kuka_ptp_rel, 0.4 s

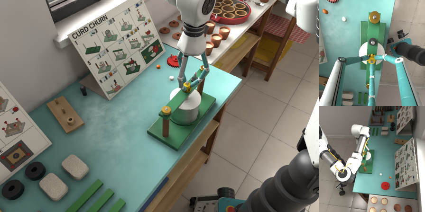R joints 68 72 -64 126 -94 97 107, 357 -261 982, 0 1 -100, -59 81 1, 21, tips 0 -16 199, 14 8 200, -16 10 200. Torso joints 390. Base. Camera 370 333 1556, 9 -64 -76, -99 -14 0

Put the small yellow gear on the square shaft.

GRIP(32.3)
SET_thumb({thumb_x 0.0, thumb_y -17.5, thumb_z 4.3})
SET_index({index_x 19.7, index_y 11.7, index_z 6.2})
SET_middle({middle_x -17.8, middle_y 10.1, middle_z 4.8})
